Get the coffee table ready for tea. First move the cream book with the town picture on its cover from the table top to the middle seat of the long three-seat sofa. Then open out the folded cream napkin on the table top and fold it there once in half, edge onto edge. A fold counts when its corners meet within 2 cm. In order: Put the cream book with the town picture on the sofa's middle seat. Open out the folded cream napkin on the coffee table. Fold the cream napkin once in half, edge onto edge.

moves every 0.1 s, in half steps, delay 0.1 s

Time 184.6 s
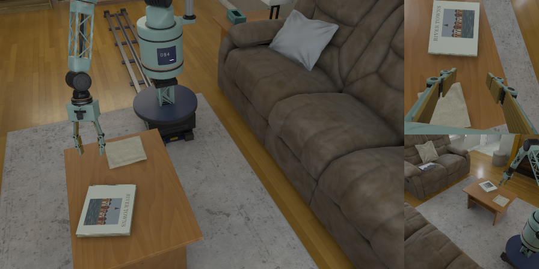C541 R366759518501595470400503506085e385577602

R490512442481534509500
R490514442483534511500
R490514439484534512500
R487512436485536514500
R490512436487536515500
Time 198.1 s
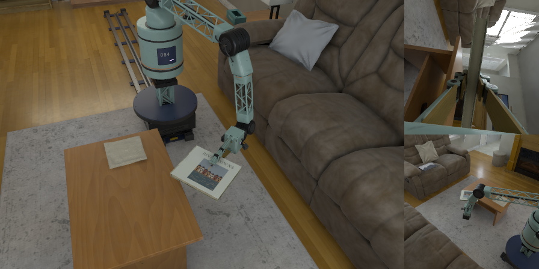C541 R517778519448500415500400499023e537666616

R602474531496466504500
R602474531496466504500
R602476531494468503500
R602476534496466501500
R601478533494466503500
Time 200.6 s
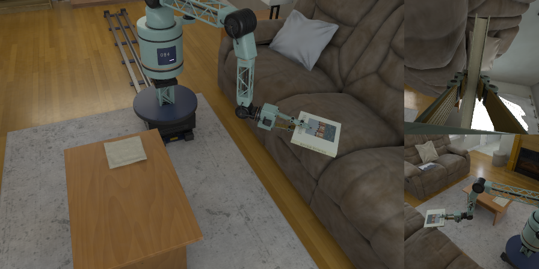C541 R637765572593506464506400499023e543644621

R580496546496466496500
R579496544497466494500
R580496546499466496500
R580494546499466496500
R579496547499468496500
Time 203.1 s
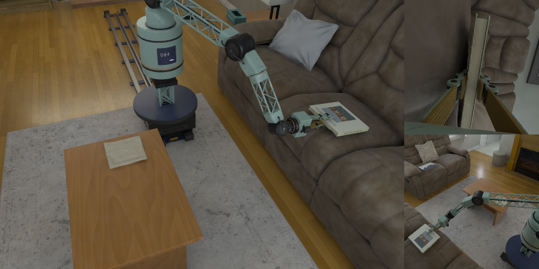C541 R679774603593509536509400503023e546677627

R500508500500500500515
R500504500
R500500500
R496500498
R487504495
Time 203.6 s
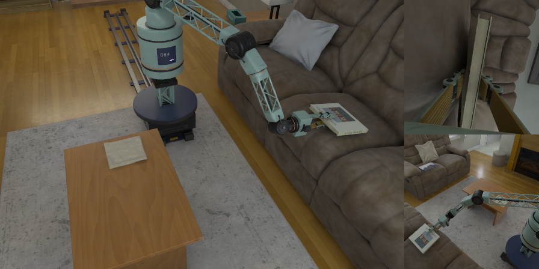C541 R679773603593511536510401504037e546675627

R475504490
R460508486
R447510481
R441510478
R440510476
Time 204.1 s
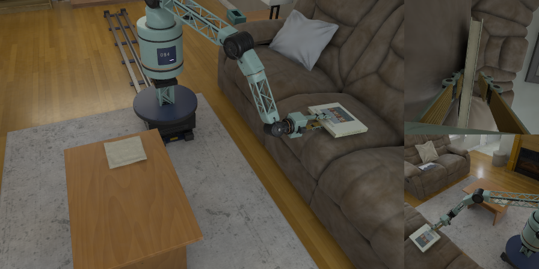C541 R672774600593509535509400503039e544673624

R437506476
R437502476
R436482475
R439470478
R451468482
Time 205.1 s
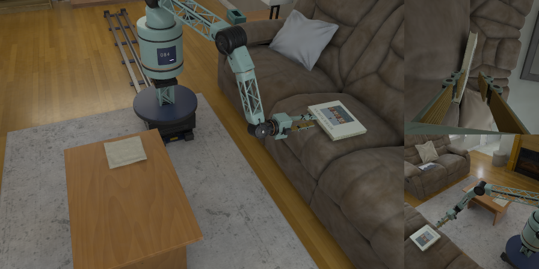C541 R650769592593510535509400504038e532661612

R501498499500500500462
R513494493497500497500
R527486488494498497500
R543482482488494505500
R552474480485490516500
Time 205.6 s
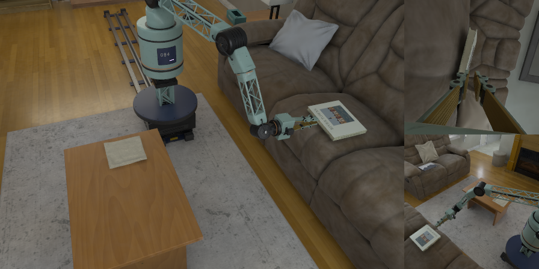C541 R654767590593509537508400506007e533663613

R556474478482490525500
R555474477482492530500
R558478477479496533500
R559480476476498533500
R561484474473502530500
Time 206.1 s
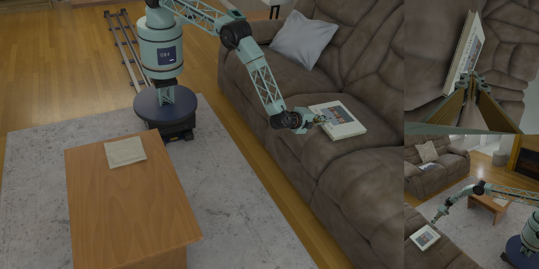C541 R668761584584535541528407523000e538655616

R563490474473506530500
R566496474471510527500
R568500476469512526500
R568506476469514523500
R570512476467516520500
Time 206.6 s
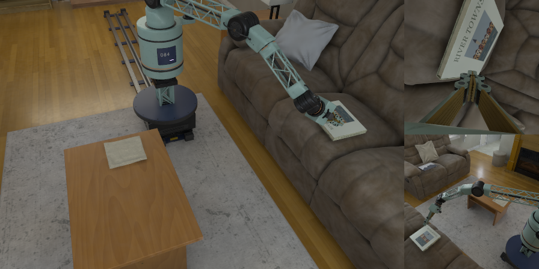C541 R684759577573562528550423541000e547649625

R572518475465518516500
R573520476465518513500
R567524479467518509500
R559528484469518504500
R540536493474518505500
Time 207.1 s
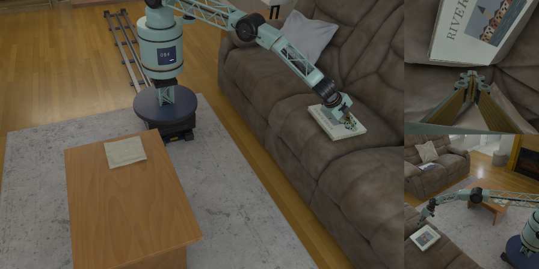C541 R701764571566575501564443552000e558656637

R521542502480516505500
R507544507484512504500
R500538508487508504500
R498524507493506504500
hold
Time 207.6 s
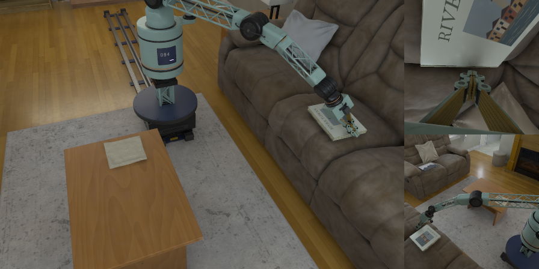C541 R705773572563576485570452553000e564658646

hold
hold
hold
hold
R495500507
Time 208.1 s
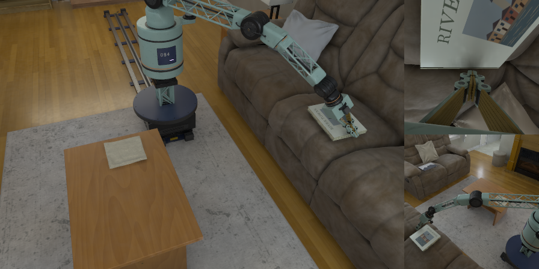C541 R705773572562577484571453552000e565657647

R494500514
R494496514
R495500513
hold
hold
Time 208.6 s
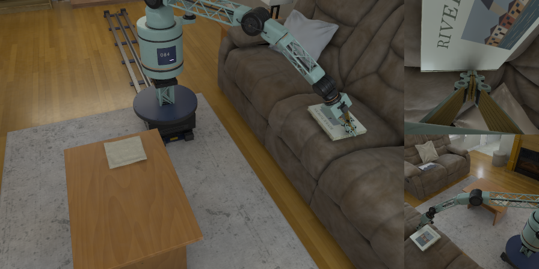C541 R704773574562576483571453552000e566652647

hold
R503500494
R508500485
R506500483
R502502493
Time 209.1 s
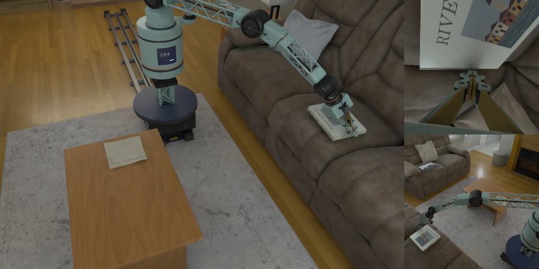C541 R705773572562577484572454552000e566655647

hold
hold
R507502507
R511504515
R506504519
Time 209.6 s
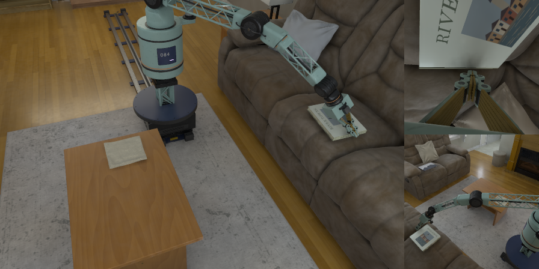C541 R706773573562577484571453552000e565657647

R498502515
R495498513
R494500514
R494500511
hold
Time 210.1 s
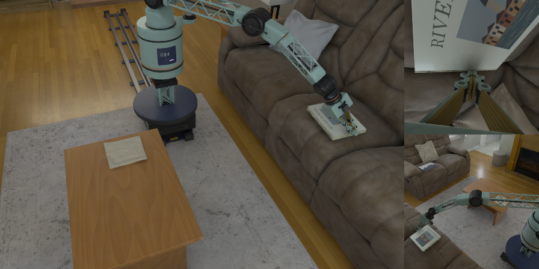C541 R705773576563576483571453552000e567653648

hold
R498502504
R500502503
R503502492
R508502482
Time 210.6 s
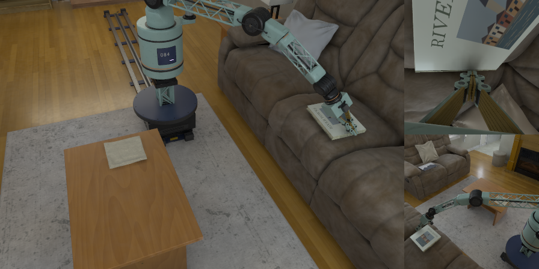C541 R705773576562576483571453552000e567653649

R506502480
hold
hold
hold
hold
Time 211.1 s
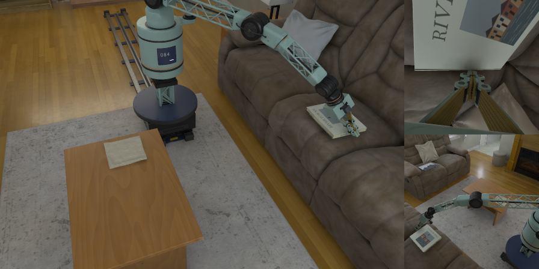C541 R706773573562577484572453552000e566659648

hold
hold
hold
hold
hold
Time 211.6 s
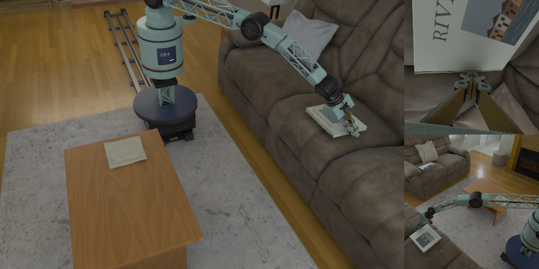C541 R706773573562577484571453552000e566658648

hold
hold
hold
hold
hold
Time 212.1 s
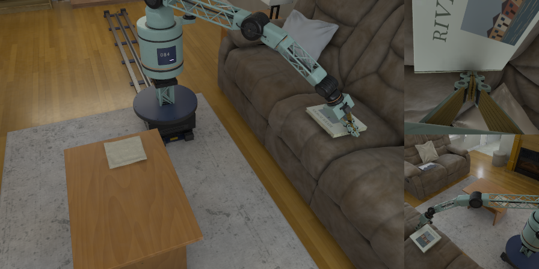C541 R706773573562577484571453552000e566658648

hold
R496492493
R489484485
R469474487
R449470498
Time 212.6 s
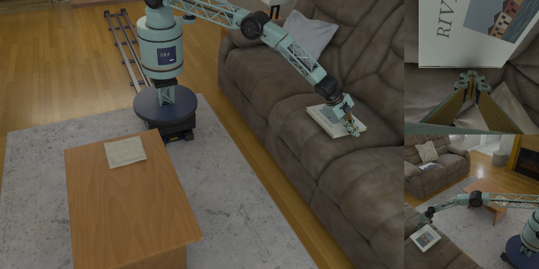C541 R705771571562576483571453552000e565657647

R431462501
R422462504
R430468504
R452476506
R473490506
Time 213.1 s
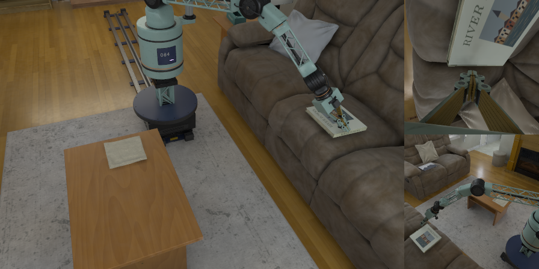C541 R689763571563575482571453552000e561629643

R487496504
hold
hold
R497496514501500501500
R494488532506500503500
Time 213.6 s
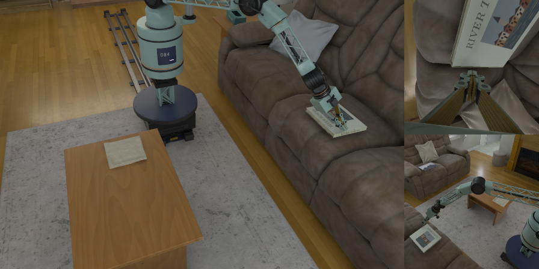C541 R686762572562577483571453552000e560625642

R491478558508500503500
R487476580513500505500
R485474598515500505500
R483480605518500508500
R481488607519498509500
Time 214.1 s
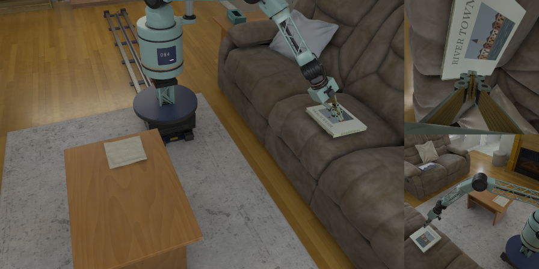C541 R684756590561579490573450547000e561612648

R483494608521498508500
R484498610521498508500
R484500610521498508500
R484502610521498508500
R484502610521498508500
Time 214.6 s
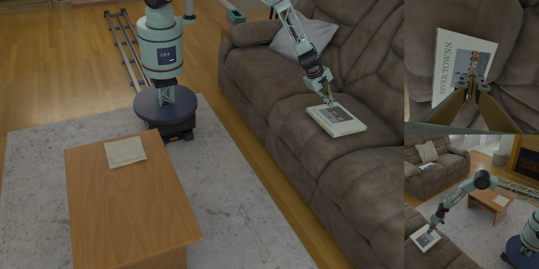C541 R680755617556583502576447539000e563600657

R484506607521498508500
R486516603521498508500
R489536586520498506500
R494554565518498505500
R500562538
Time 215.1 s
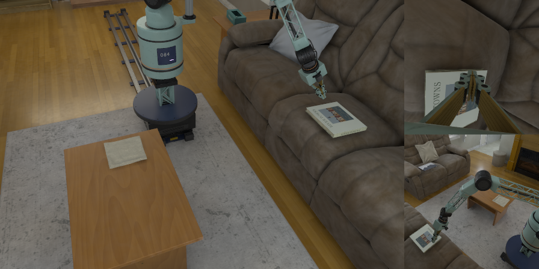C541 R676760641552584515578446531000e566597665

R501554518507498502500
R500542503
R500534497
R500518497
hold
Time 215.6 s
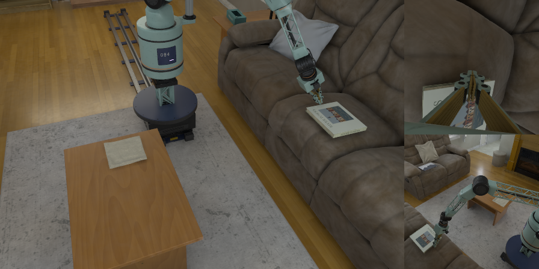C541 R677771645551584519579446529000e569607664

hold
hold
hold
R503500494
R506500489
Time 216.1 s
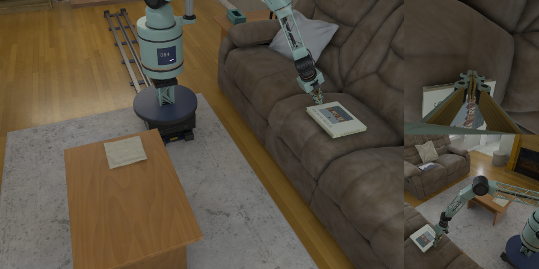C541 R677772645551584519579446529000e569608664

R506500486
R503500489
hold
R503500494
hold
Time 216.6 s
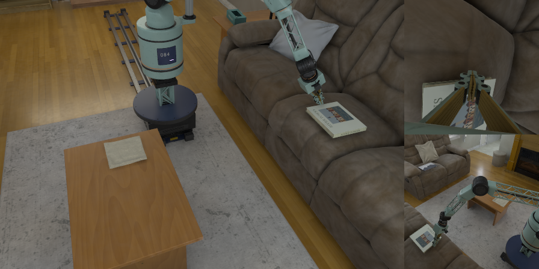C541 R677772643551584519579446529000e569609663

hold
R502498493
R503498492
R503500492
hold
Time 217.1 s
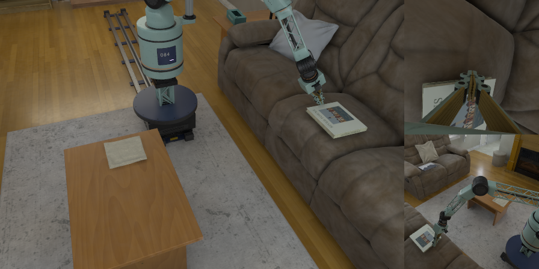C541 R678771642551584519579446529000e569610663

hold
hold
R498500504
R495498510
R494496517
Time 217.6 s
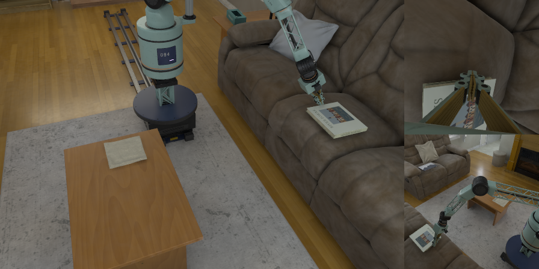C541 R677772642551584519579446529000e569610663

R495494515
R497496511
hold
hold
hold
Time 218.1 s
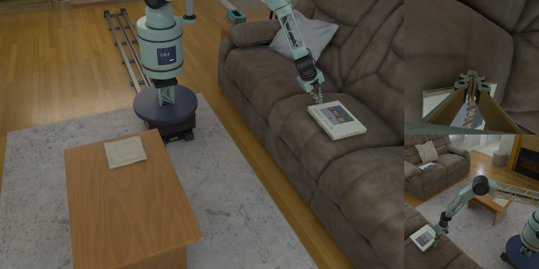C541 R677771645551584519579446529000e569607664

R499486501
R500468500499500499500
R503442486497500497500
R510428466494498497500
R518432440492498497500
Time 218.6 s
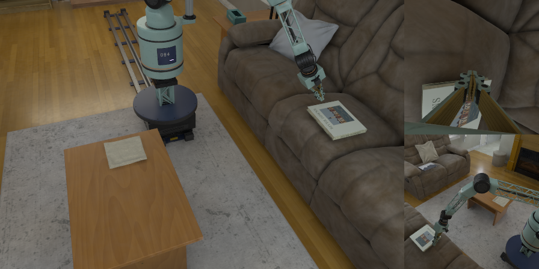C541 R677763643552583517578445530000e568602665

R527448420489500497500
R534476407487500495500
R540494401486500494500
R544506397485500495500
R547508400483502494500
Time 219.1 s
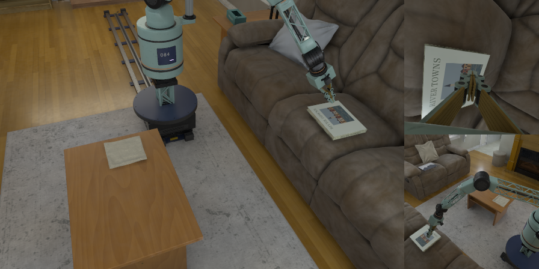C541 R685754621554583510576446536000e565602659

R547508400483502491500
R547510400483502491500
R548510399482502489500
R548512402479504489500
R548518402479504489500
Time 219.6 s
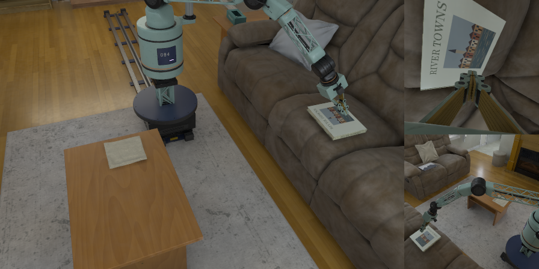C541 R696756596557582500574449544000e565620651

R548526404479504489500
R545538413481504488500
R540544428481502488500
R530550453483502491500
R518548478488502492500
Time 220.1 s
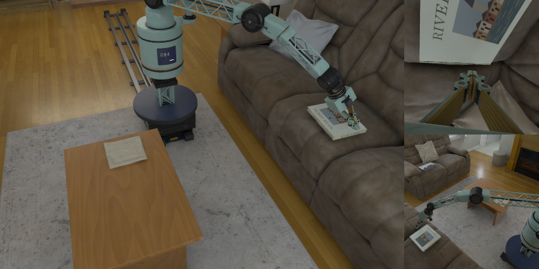C541 R705764574561578487572452550000e565647647

R510542496492500494500
R504536504496500498500
R503522506
hold
hold
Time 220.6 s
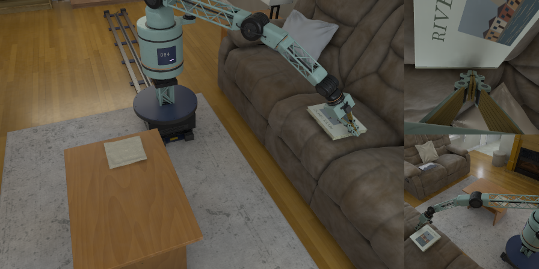C541 R707772573562577484571453552000e566659647

R497502506
R494502511
R495500513
R497498511
R497500508
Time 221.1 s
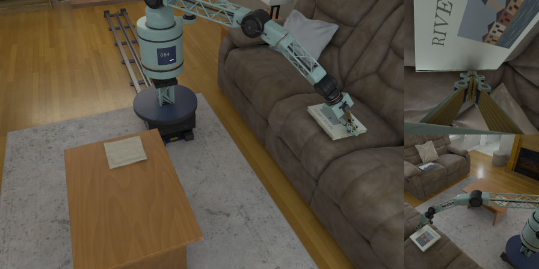C541 R706772575563576484571453552000e566655648

R497500508
hold
hold
hold
R499502501
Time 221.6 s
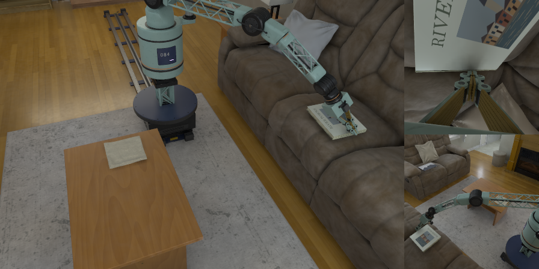C541 R706772575562576483571453552000e566652648

R500502497
hold
R502502496
R503500494
R503500492
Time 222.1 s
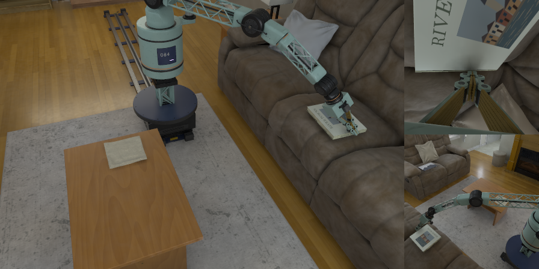C541 R706772575562577484571453552000e566654648

R502500493
R505498493
R505496493
R503494492
R503490489
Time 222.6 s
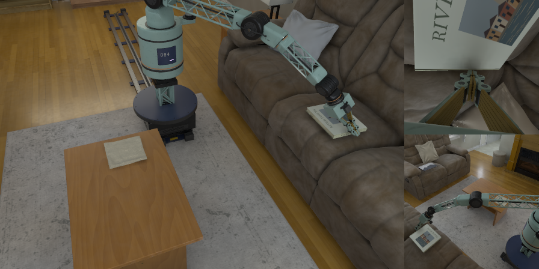C541 R706772573562577484571453552000e566658648

R505488490
R503492494
hold
hold
hold
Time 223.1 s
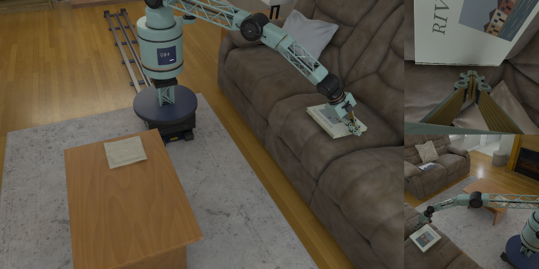C541 R707770571562577484571453552000e565659647

hold
hold
hold
R483474496501502501528
R461448493504504504500
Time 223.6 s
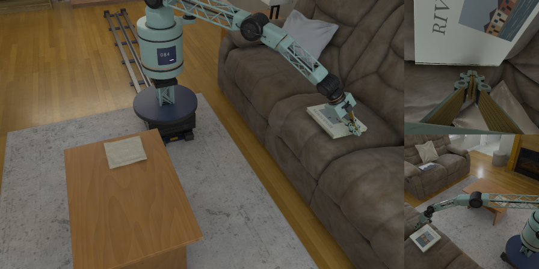C541 R707770572562577484571453552000e565659647

R438428489508508506500
R421442491517512509500
R404452493521518508500
R380462494527526508500
R357480495531532507500
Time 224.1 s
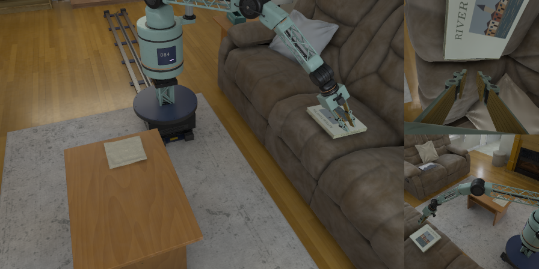C541 R688756569559580485578450538028e561628643

R343494495532536508500
R342500496531538507500
R342504499531540507500
R340504498529542508500
R341504502527542508500
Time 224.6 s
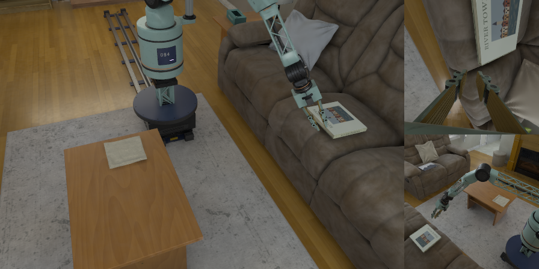C541 R649754567552584486585447497028e547600636

R341506502525542510500
R340510503522544509500
R340510503522544509500
R340512506521546511500
R338514505518546511500
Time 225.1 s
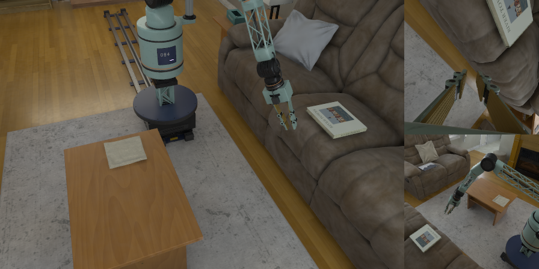C541 R609755567543588483577454456028e531583630

R340516509518546511500
R335518510516548512500
R337518512516548512500
R335520513515548513500
R337520512514550512500
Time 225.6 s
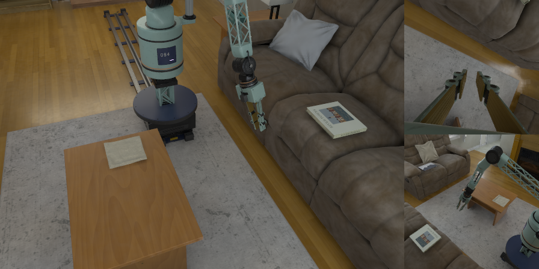C541 R569757567530593480553466422028e517572625

R338520513512550513500
R341522513512548513500
R354520512511544512500
R389518512507534510500
R423516514505524509500
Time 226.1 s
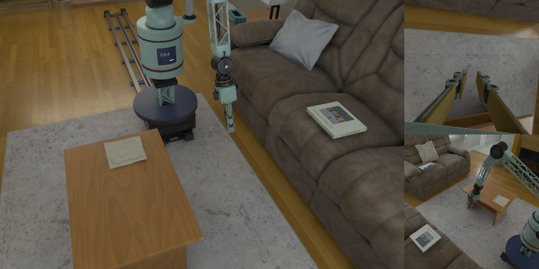C541 R532760568515597481519478404028e501567618

R446514512502518509500
R449512509504516507500
R453510505503516506500
R452508504503516506500
R436508504505520506500
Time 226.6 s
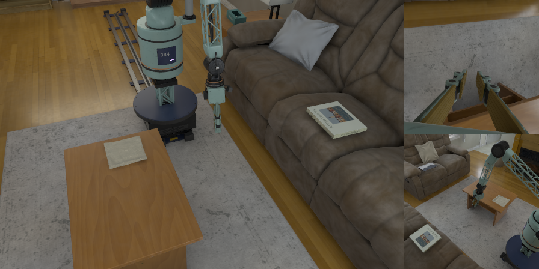C541 R518762569508598482505481402028e496567616

R398510504507534507500
R363512504510546507500
R347514505511552509500
R345512506511554509500
R351514507511554509500
